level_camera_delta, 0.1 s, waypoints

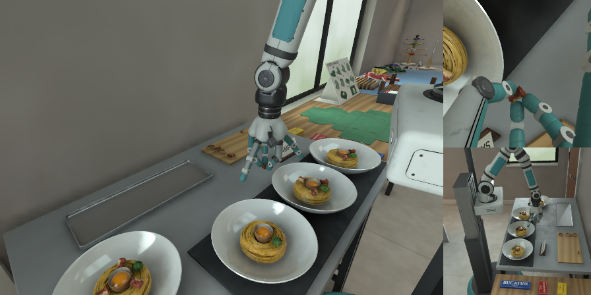R 120 363 586, 0 100 0, -51 -1 86, 13, tips 0 -15 147, 106 -34 136, 8 12 147, -9 12 147, -106 -34 135. Base. Camera 456, -1 46 89, 100 3 0

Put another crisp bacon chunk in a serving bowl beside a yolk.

R499501441500511500487t500503498i500500500m499498499r499498499l500500500 B500499500
